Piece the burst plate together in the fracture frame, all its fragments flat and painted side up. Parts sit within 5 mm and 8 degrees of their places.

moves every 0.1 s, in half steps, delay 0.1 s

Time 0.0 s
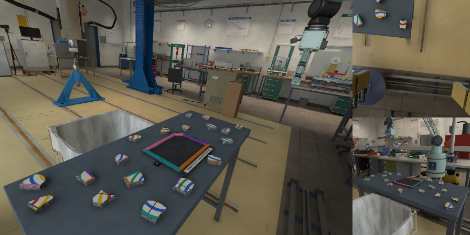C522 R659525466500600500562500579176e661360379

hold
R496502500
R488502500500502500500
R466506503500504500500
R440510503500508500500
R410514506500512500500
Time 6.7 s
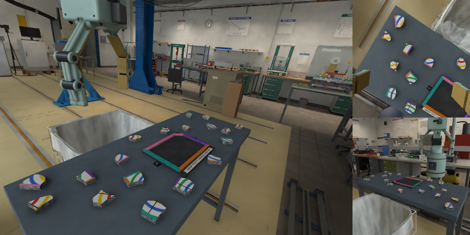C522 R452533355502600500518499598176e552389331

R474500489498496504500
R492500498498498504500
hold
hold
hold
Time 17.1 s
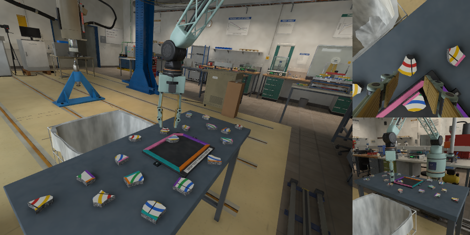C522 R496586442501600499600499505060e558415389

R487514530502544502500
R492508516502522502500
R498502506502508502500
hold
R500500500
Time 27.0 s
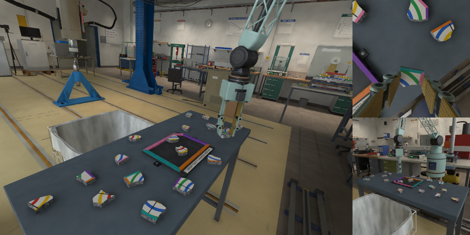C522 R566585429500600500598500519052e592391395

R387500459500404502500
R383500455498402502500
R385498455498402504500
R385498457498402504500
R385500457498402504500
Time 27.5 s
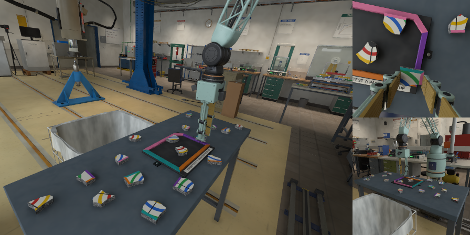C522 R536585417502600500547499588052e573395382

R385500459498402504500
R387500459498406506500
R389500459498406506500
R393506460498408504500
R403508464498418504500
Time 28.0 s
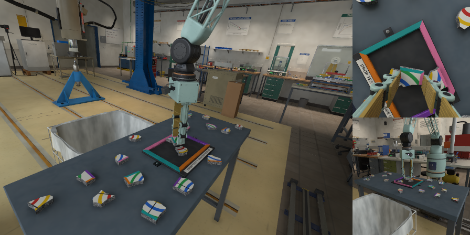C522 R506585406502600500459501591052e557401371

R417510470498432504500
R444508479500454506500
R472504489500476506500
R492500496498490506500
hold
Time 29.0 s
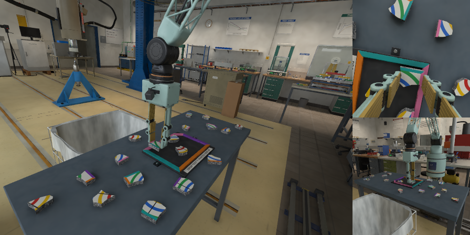C522 R487588399500600500417500555052e548408366

R500512500
R500512500
R500512500
R500510500
R498510500
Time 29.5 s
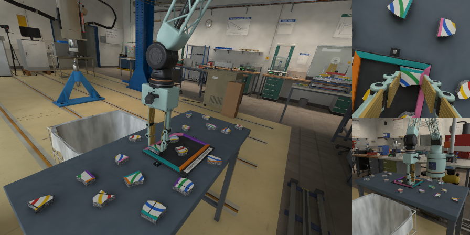C522 R487592398500600500417500555052e546410366

R500506500
R500504500502500500510
R500502500500500500505
hold
hold
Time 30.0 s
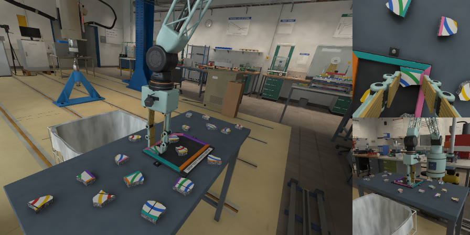C522 R487593398500600500417500555053e545411366

hold
hold
hold
R502490500
R500478500
R496464498
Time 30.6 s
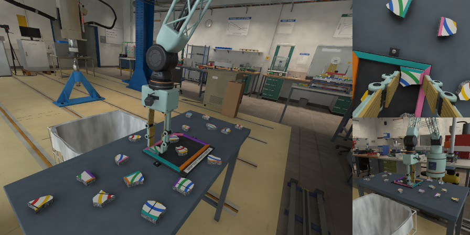C522 R487592399500600500417500555057e546411366

R486458492500500500497
R468470481
R449488469
R427502460500502498500
R417502452
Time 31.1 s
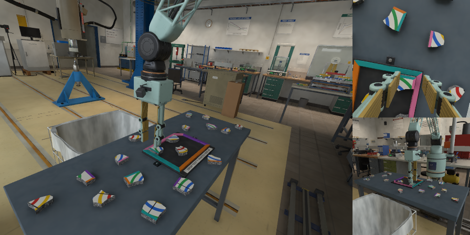C522 R479585394500600500417500555054e546408362

R411504448500502500500
R411512448500502502500
R421516456500502502500
R437516465500502504500
R462512479
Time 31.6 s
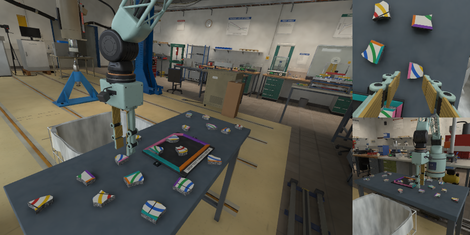C522 R456587381502600500418502557054e534418352

R482506488
R494502496
hold
hold
R502506500
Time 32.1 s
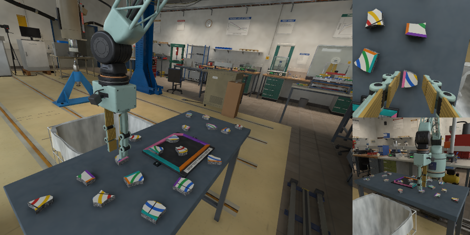C522 R452589379500600500418500557054e531421350

R502514500
R502522500
R500524500
R500522500
R500518500
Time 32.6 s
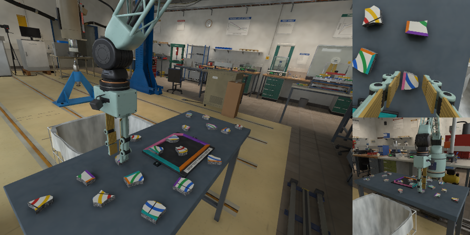C522 R453593379500600500418500558054e530423351

R500512500
R500506500500500500460
R500502500500500500460
R500500500500500500460
R500500500500500500460
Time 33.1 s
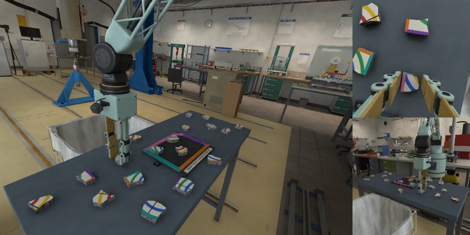C522 R453595379500600500418500558044e529425351

R500500500500500500460
hold
hold
R500492500
R500482500
R500464500
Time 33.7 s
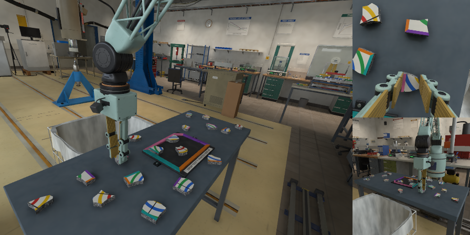C522 R453594379500600500418500558039e529425351

R502452500500504500500
R506456504500514500500
R512472510500530498500
R522492517500552498500
R531496523500572500500
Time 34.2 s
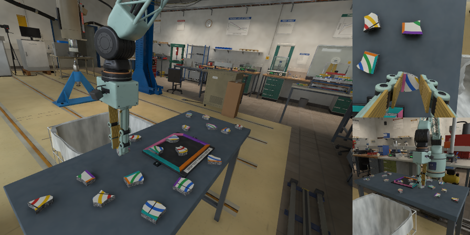C522 R455586380500600500429500570039e533418350

R537496525500582500500
R537498527500582498500
R537502527500582498500
R537500527500584498500
R537498527500586498500
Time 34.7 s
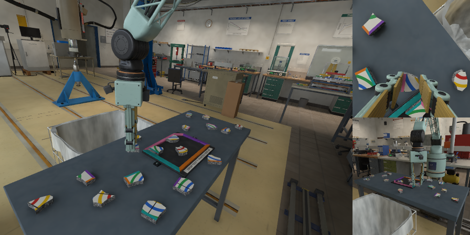C522 R464586387500600500497500600039e538414355

R537498527500588498500
R537498527500588500500
R541498527500588500500
R539498529500586498500
R539500527500588498500
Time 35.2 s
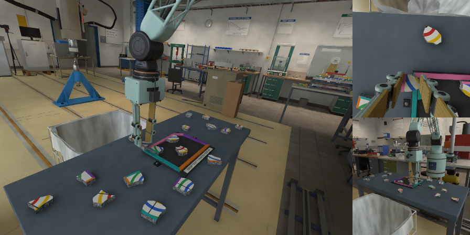C522 R474585395499600500572501569039e543411360

R539500529500588498500
R539498527500588498500
R537500527500588498500
R537502529500588498500
R537506527500584498500
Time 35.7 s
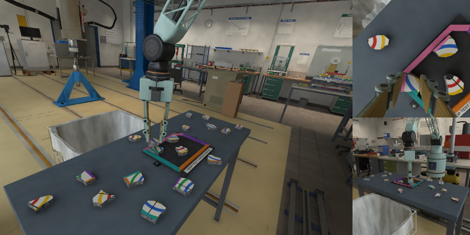C522 R485586402500600500600500493039e548408366

R532508521500574498500
R526508519502560498500
R516506512502538498500
R508502504500518500500
R502500502500506500500
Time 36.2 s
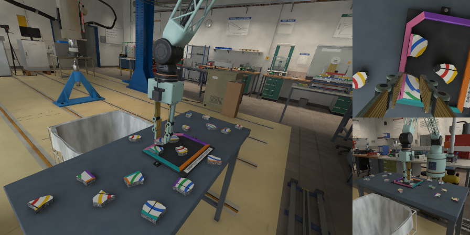C522 R491588407500600500582500442039e551408371

hold
R500500500
hold
hold
R500504498
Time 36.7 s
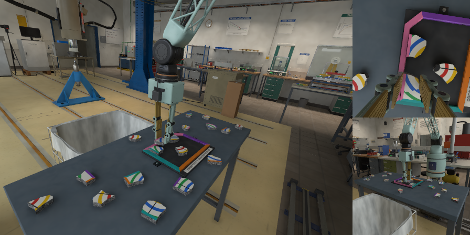C522 R492588407500600500581500441039e551408371

R498508498
R498512500
R500512500
R500512498
R498512496
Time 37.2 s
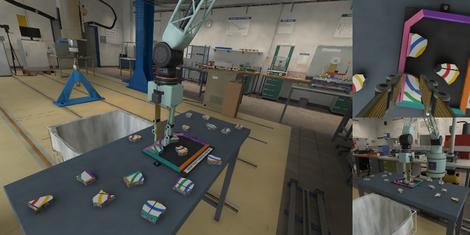C522 R491590407500600500581500441039e550409371

R498512498
R500510500
R500506500
R500504500500502500510
R500504500500502500505
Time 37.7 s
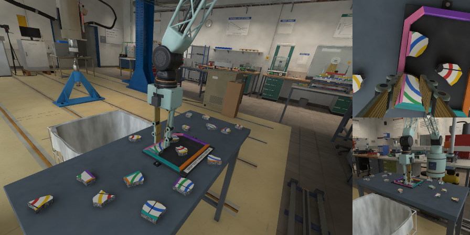C522 R491593407500600500581500441039e548411372

hold
hold
hold
hold
R500490500
R500478498
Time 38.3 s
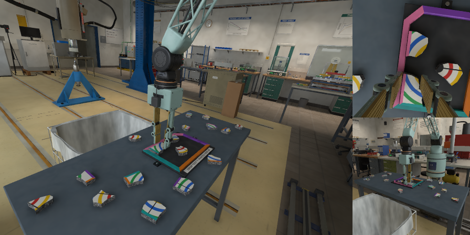C522 R491593407500600500580500440045e548412372

R496462494500496500500
R488458486500492500513
R469468467500482500500
R451486445500470500500
R432500424500458498500
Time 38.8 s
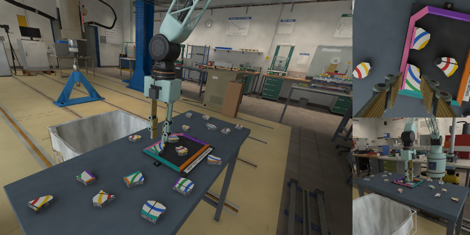C522 R487585402500600500586500449049e550406368

R420502410500450500500
R414502402500446500500
R414500402500446502500
R414500402498446502500
R416500402498446502500
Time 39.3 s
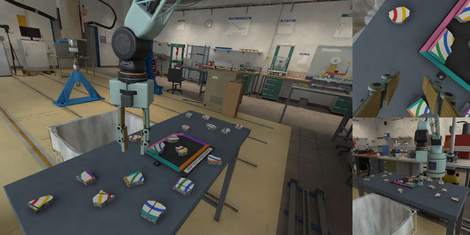C522 R465585377501600501600499494058e538411351

R412502404498446502500
R414500402498446502500
R414502404498446502500
R414502402498446504500
R414506402498446504500
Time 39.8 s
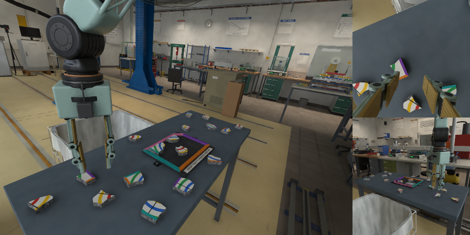C522 R442585350502600501590498544058e527420333

R416510406498448504500
R426516420498454504500
R441516435496464504500
R463512459496478504500
R482508482498488504500
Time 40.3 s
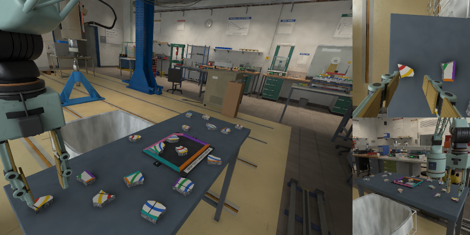C522 R423588328502600501564498577058e517433318

R494502494
hold
hold
hold
R500508502500496500500
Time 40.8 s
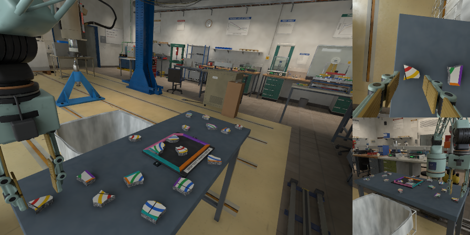C522 R422588327500600500562500579058e516434317

R500514504500492500500
R500522504500492500500
R500522502
R500522500500498500500
R500518500
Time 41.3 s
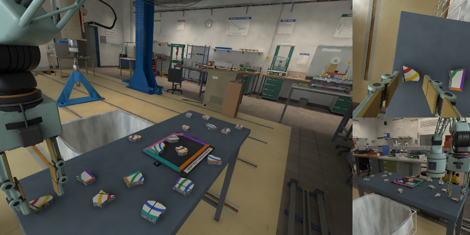C522 R422593328500600500558500582058e515437318

R500512500
R500506500500500500460
R500502500500500500460
R500500500500500502460
hold
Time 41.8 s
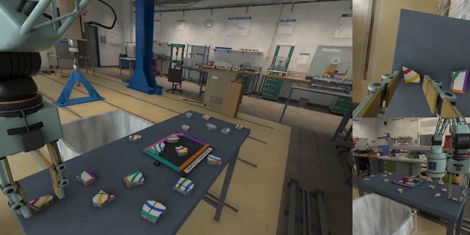C522 R422595328500600500557500582055e514439318

R500500500500500500460
R500500500500500500490
R500498500500500500490
R500492500500500500490
R500482500
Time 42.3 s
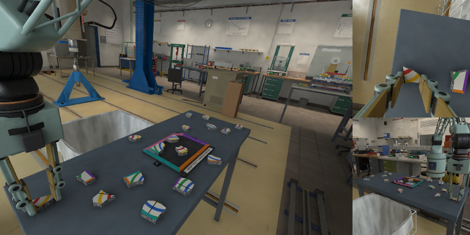C522 R422595328500600500557500582041e515438318

R502464500
R504452502500502500500
R514458512500510498500
R531472525500520498500
R553490545498536500500
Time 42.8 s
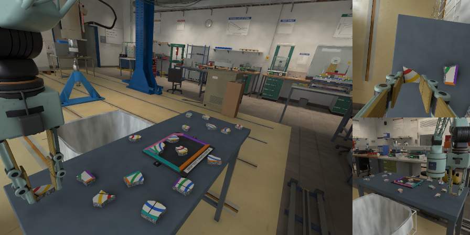C522 R424586329500600501561500579041e518432318

R573494560498548500500
R590498570498556498500
R594498574500560496500
R596498576500562496500
R598500576500562496500
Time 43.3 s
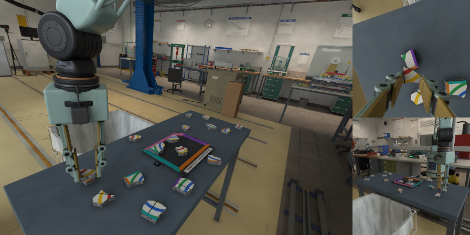C522 R445585347498600500591502541041e527418329

R596498576500562496500
R596498576502562494500
R596498576502562494500
R594500576500562496500
R596498576500560496500
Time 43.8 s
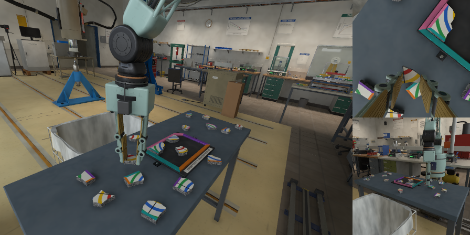C522 R471585367499600500599501483041e538407343

R596500576500560496500
R594502576502562496500
R592506574502560496500
R579508562502552496500
R563508551502542496500
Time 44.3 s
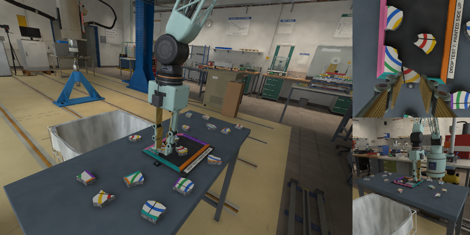C522 R496586387499600499574501433041e550401358

R539506531502526496500
R518506518502514496500
R506502506
hold
hold
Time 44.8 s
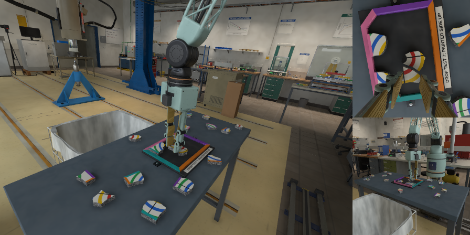C522 R504588393500600500561500421041e554400365

R500502500
R500508502500498502500
R500512502
R500512500
R502512500
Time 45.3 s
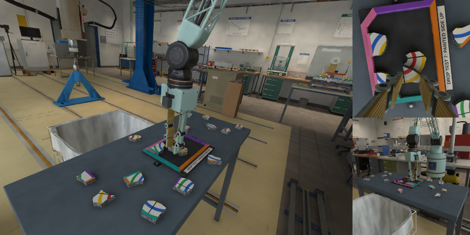C522 R504590393500600500561500421041e553401365

R504514502
R504514504
R502510502
R500506500
R500504500500500500510
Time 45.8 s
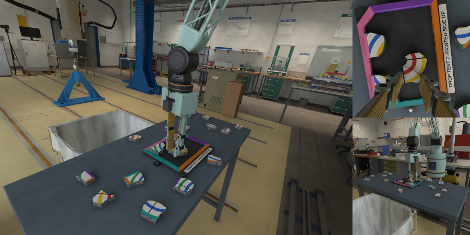C522 R505593394500600500561500421041e552403366

R500502500500500500505
R500500500
hold
hold
hold
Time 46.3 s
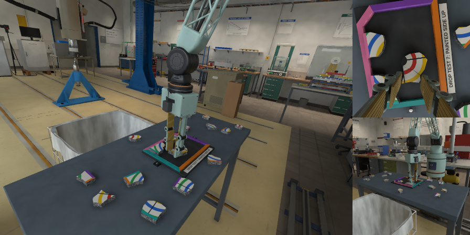C522 R504593394500600500561500421046e552404367

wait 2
R500490500
R500478500
R506464500500498500500
R516460498500496498528
R538470495500490498500
R564488493500484500500
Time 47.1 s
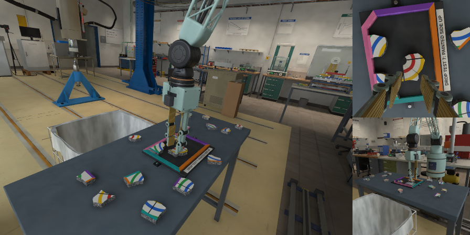C522 R506587394500600500563500422046e556399365

R588498490500478500500
R604500486498474498500
R612504485498472498500
R610510487500472498500
R596514488500474496500
